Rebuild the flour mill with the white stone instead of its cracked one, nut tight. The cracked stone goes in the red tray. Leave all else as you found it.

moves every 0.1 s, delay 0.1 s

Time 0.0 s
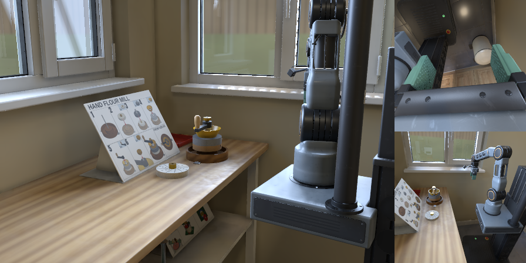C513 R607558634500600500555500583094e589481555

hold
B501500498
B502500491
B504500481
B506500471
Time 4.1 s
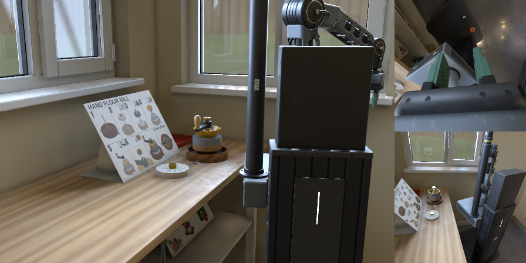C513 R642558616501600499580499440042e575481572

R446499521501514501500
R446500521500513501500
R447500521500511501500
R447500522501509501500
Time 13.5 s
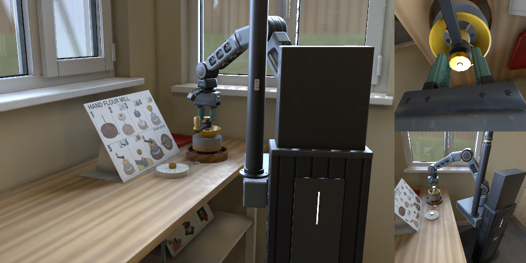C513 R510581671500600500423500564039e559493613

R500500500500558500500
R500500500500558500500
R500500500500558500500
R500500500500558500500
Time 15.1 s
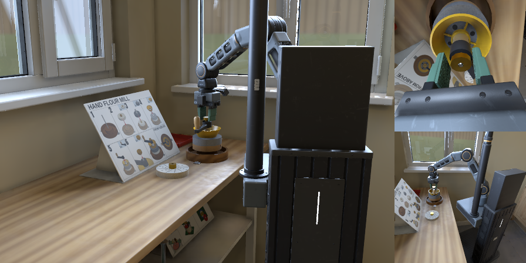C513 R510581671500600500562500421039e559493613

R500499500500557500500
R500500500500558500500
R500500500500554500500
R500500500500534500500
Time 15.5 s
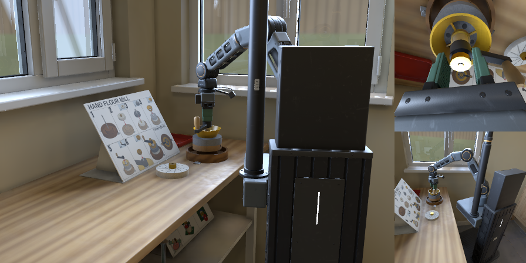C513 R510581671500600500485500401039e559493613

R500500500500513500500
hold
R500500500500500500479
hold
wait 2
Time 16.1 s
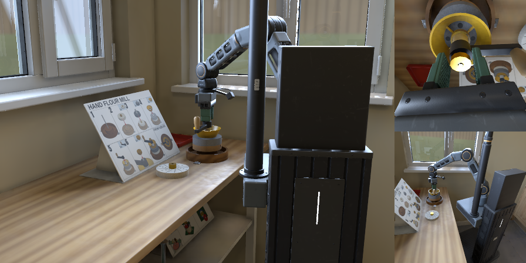C513 R510581671500600500474500404039e559493613

hold
hold
hold
hold
R500500500500477500500
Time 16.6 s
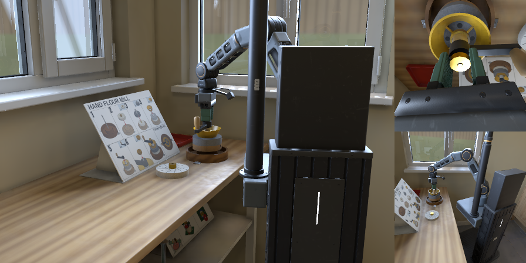C513 R510581671500600500474500403031e559493613

R500500500500454500500
R500500500500443500500
R500500501500442500500
R500500501500442500500
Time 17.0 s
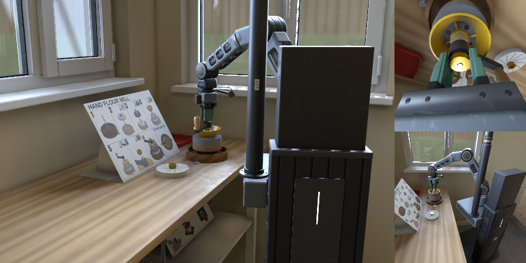C513 R510581671500600500545500411031e558493613

R500500501500442500500
R500500501500442501500
R500500501500442501500
R500500501500443500500
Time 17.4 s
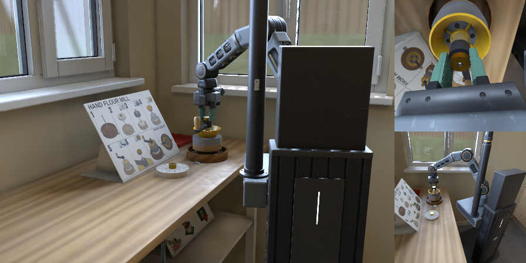C513 R510581671500600500597500474031e559493613

R500500501500442501500
R500500501500442501500
R500500501500442501500
R500500501500442501500
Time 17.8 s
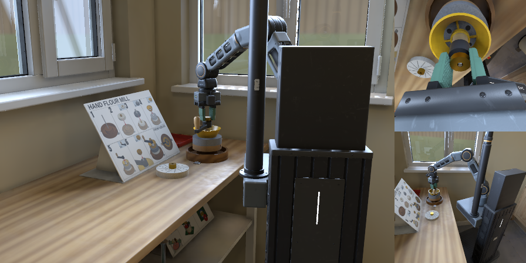C513 R510581671500600500584500554031e559493613

R500500501500442501500
R500500501500442501500
R499500501500442500500
R499500501500443500500
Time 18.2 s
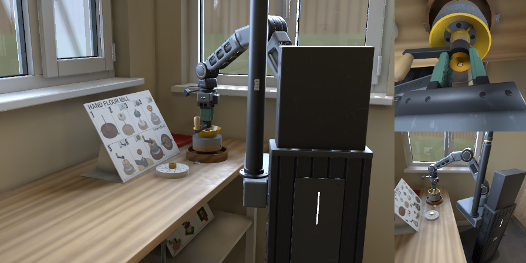C513 R510581671500600500516500599031e559493613

R499500501500442500500
R499500501500442501500
R499500501500442501500
R500500500500442500500
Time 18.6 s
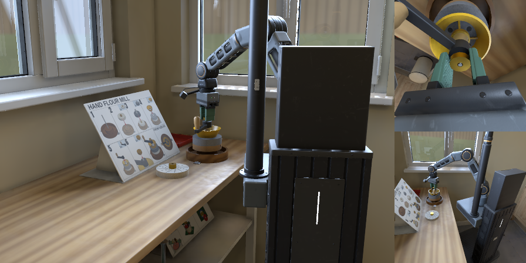C513 R510581671500600500437500578031e559493613

R500500500500442500500
R500500500500442500500
R500500500500443500500
R500500500500443500500
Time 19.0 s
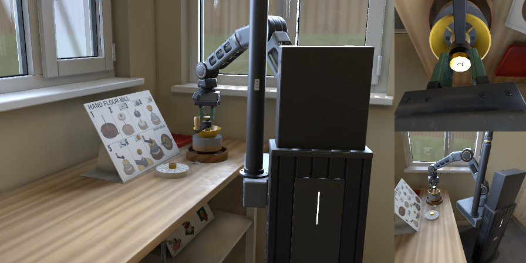C513 R510581671500600500400500506031e559493613

R500500500500446500510
R500500500500465500508
hold
R500500500500498500500
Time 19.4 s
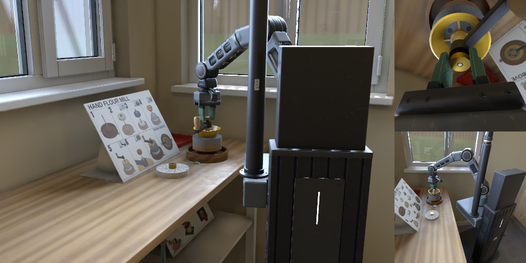C513 R510581671500600500410500456031e559493613

hold
hold
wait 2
R500500500500523500500
R500500500500546500500
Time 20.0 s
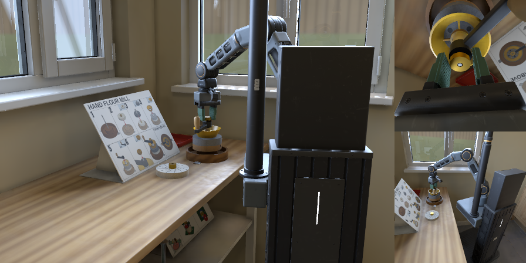C513 R510581671500600500409500458039e559493613

R500500500500557500500
R500499500500558500500
R500499500500558500500
R500500500500558500500
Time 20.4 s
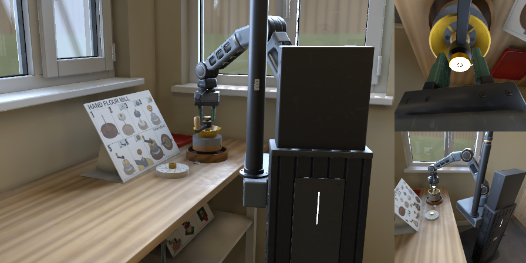C513 R510581671500600500407500537039e559493613

R501500500500558500500
R501500500500558500500
R500500500500558500500
R500500500500557500500
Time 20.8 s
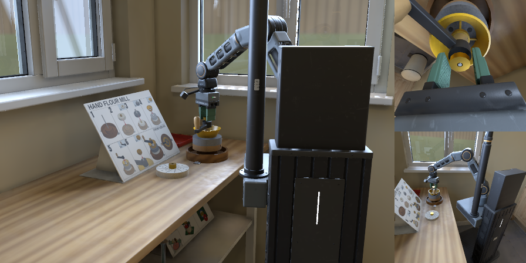C513 R510581671500600500466500594039e559493613

R500500500500557500500
R500500500500558500500
R500500500499558500500
R500500500499558500500
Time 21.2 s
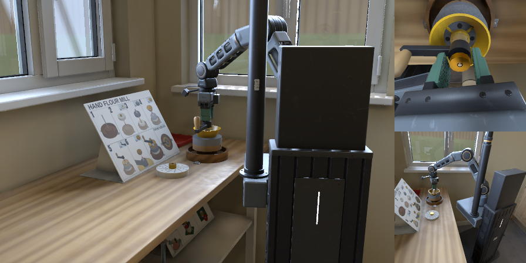C513 R510581671500600500547500588039e559493613

R500500500500558500500
R500500500500557500500
R500500500500557500500
R501500500500558500500
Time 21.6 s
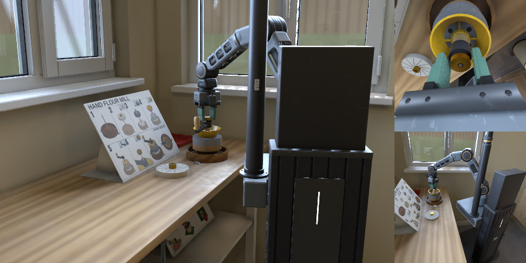C513 R510581671500600500597500525039e559493613

R500500500500558500500
R500499500500558500500
R500500500500557500500
R500500500500557500500
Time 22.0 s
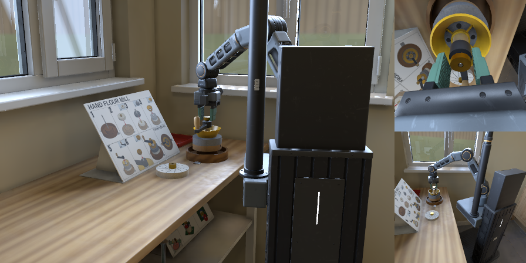C513 R510581671500600500583500444039e559493613

R500500500500558500500
R500500500500558500500
R500500500500557500500
R500500500500554500500
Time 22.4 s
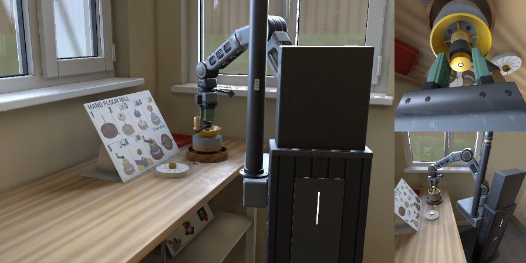C513 R510581671500600500515500401039e559493613

R500500500500535500500
hold
hold
R501499500500500500479
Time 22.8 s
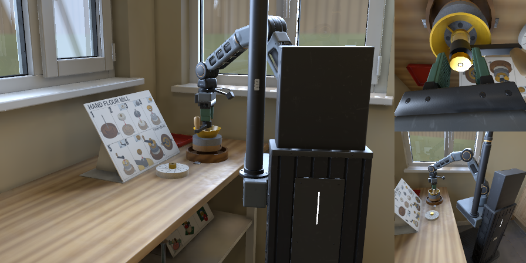C513 R510581671500600500474500404039e559493613

hold
R500500500
hold
hold
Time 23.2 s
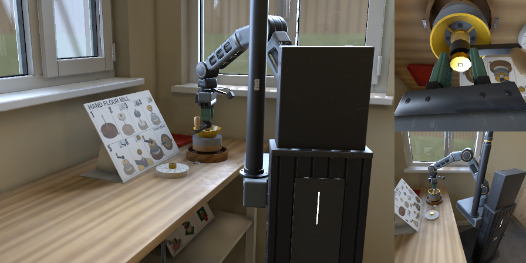C513 R510581671500600500473500404031e559493613

hold
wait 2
R500500501500476500500
R500500501500453500500
R500500501500443500500
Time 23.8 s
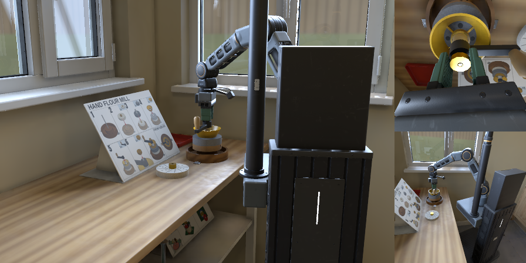C513 R510581671500600500495500400031e559493613

R500500501500443500500
R500500501500442500500
R500500501500442500500
R500500501500442500500
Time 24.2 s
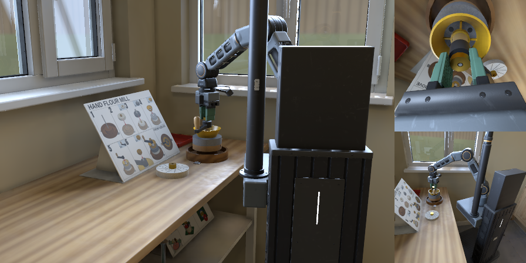C513 R510581671500600500570500429031e559493613

R500500500500442500500
R500500500500442500500
R500500500500442500500
R500500501500442500500
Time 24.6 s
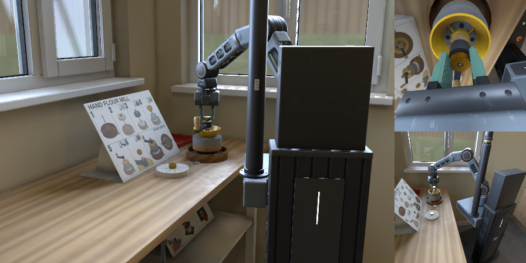C513 R510581671500600500600500505031e559493613

R500500501500442500500
R500500501500443500500
R500500501500443500500
R500500501500442500500
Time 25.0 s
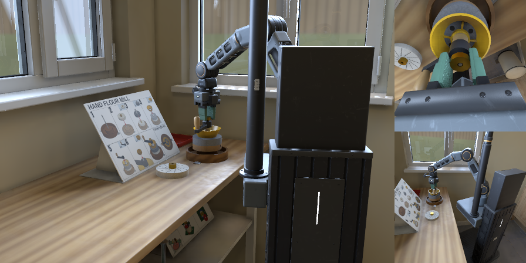C513 R510581671500600500564500577031e559493613

R500500501500442500500
R500500501500442500500
R500500501500442500500
R500500501500443500500
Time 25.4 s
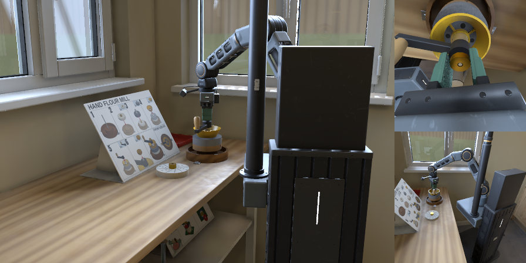C513 R510581671500600500484500599031e559493613

R500500501500443500500
R500500501500442500500
R500500501500442500500
R500500501500442500500
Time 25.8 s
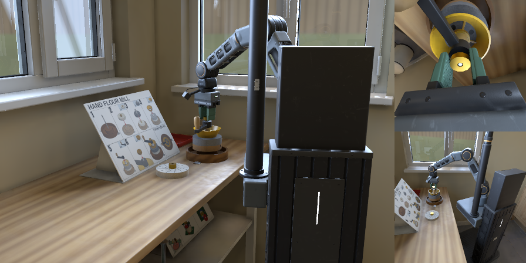C513 R510581671500600500416500555031e559493613

R500500501500442500500
R500500501500442500500
R500500501500446500510
R500500501500466500508
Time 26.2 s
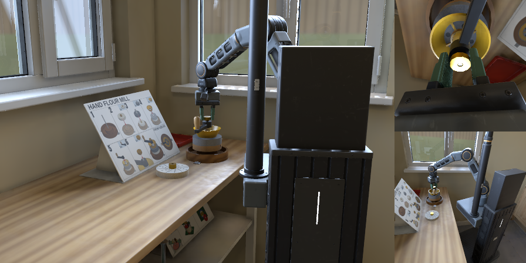C513 R510581671500600500403500475031e559493613

R500500501500487500500
hold
hold
hold
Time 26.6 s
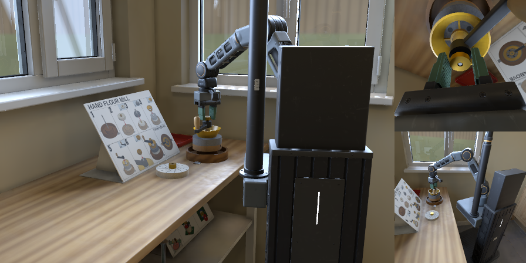C513 R510581671500600500410500455039e559493613

hold
hold
R500500500500523500500
R500500500500546500500
R500500500500557500500
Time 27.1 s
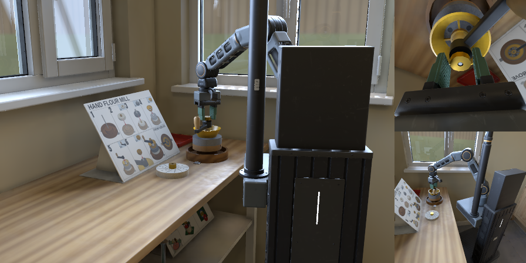C513 R510581671500600500403500476039e559493613

R500500500500558500500
R500500500500558500500
R500500500500558500500
R500500500500558500500
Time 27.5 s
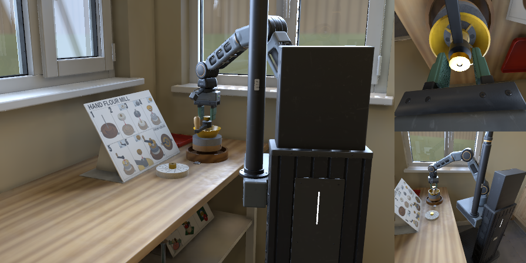C513 R510581671500600500417500556039e559493613

R500500500500558500500
R500500500500558500500
R501500500499557500500
R501500499499557500500
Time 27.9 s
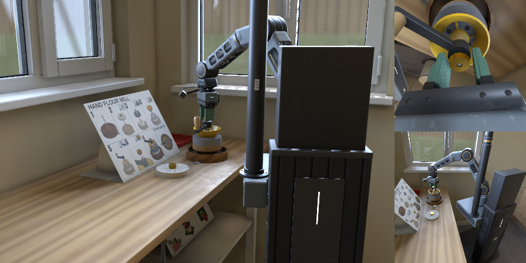C513 R510581671500600500486500599039e559493613

R500500500500557500500
R499500500500558499500
R500500500500558500500
R500500500500558500500
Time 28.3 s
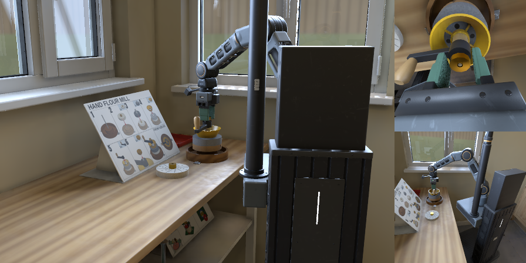C513 R510581671500600500564500577039e559493613

R501500500500558500500
R500500500500557500500
R500500500500558500500
R500499500500558500500
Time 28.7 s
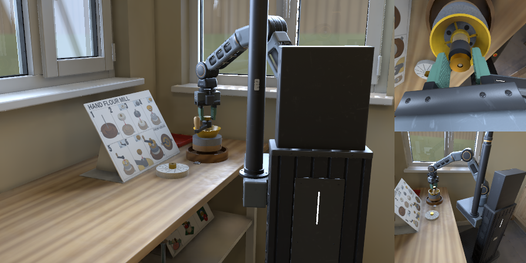C513 R510581671500600500600500504039e559493613

R500500500500558500500
R500500500500557500500
R500500500500557500500
R500500500500558500500
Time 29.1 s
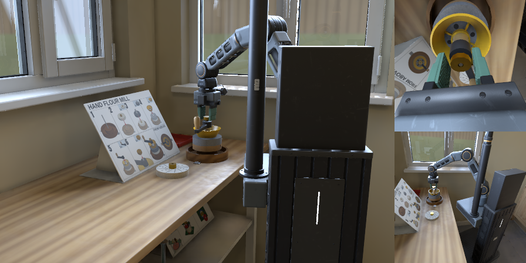C513 R510581671500600500577500436039e559493613

R500500500500558500500
R500500500500558500500
R501500500500554500500
R501500500500535500500
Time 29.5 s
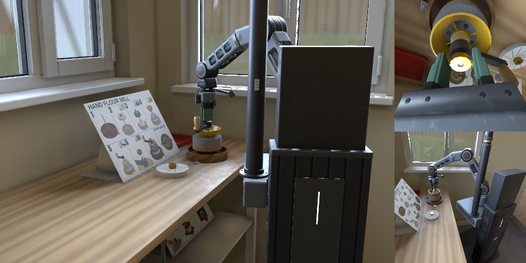C513 R510581671500600500494500400039e559493613

R500500500500514500500
hold
R500500500500499500479
R500500500500499500500
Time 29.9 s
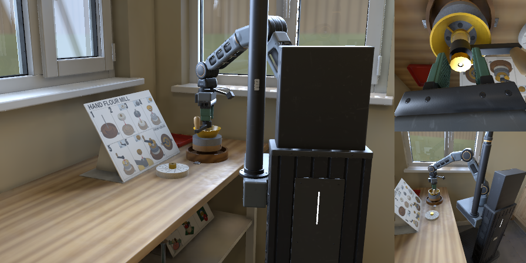C513 R510581671500600500473500404039e559493613

hold
hold
hold
hold
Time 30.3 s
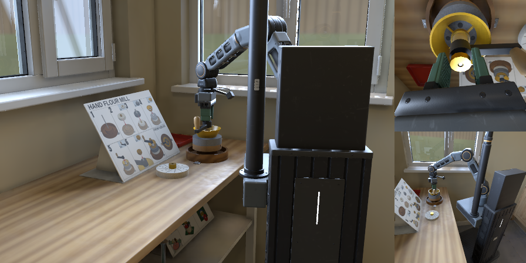C513 R510581671500600500474500403032e559493613

hold
hold
R501499500500477500500
R501499500500454500500
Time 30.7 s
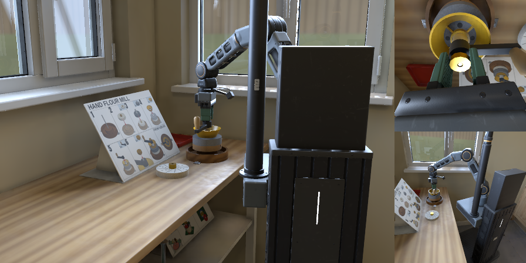C513 R510581671500600500485500401031e559493613

R501499500500443500500
R501499501500442500500
R501499501500441500500
R500499501500442500500
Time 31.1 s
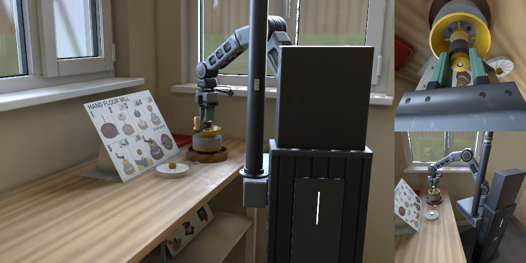C513 R510581671500600500563500422031e559493613

R500499501500442500500
R500499501500442501500
R500499501500442501500
R500499501500442500500
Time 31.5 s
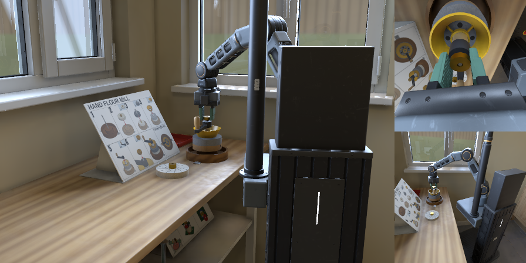C513 R510581670500600500600500494031e559493613

R500499501500442500500
R500499501500442501500
R500499501500442501500
R500499501500442500500
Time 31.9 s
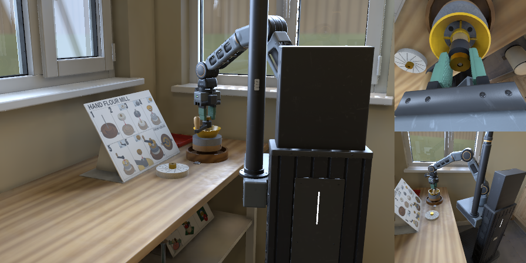C513 R510581671500600500571500570031e559493613

R500499501500442500500
R499499501500442500500
R499499501500442500500
R499499501500442501500
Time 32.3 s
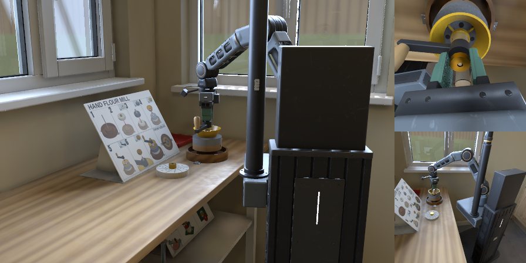C513 R510581671500600500495500600031e559493613

R499499501499442500500
R499499500500442500500
R500499500500442500500
R500499500500442500500
